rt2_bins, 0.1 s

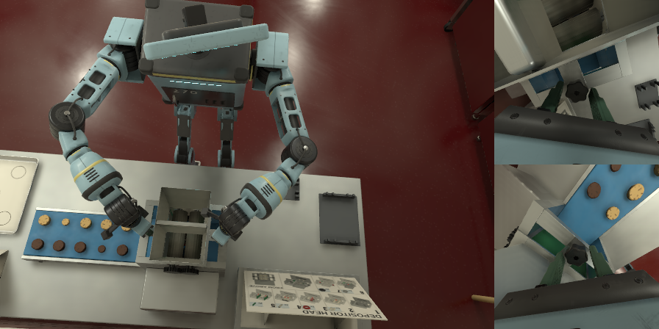R 597 -136 267, -1 12 -99, -56 -82 -10, 48. L 598 135 267, -2 -13 -99, -82 57 -6, 48. Base. Camera 887 139 1506, -41 4 -91, -6 100 7

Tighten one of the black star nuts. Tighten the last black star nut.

0 128 128 128 128 123 169 145 128 128 128 129 133 167 143 128 128 128
